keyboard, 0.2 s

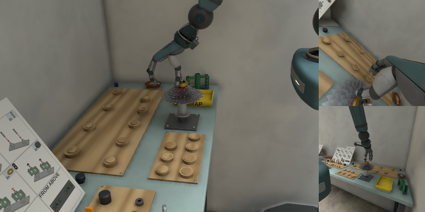R -1 380 967, -1 100 0, -97 -1 24, 60, tips 29 7 124, 24 81 126, 7 82 126. Base. Camera 533, -2 44 90, 100 5 0

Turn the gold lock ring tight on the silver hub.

> d7 r1 w15 e2 x11 thumb -1 4 0
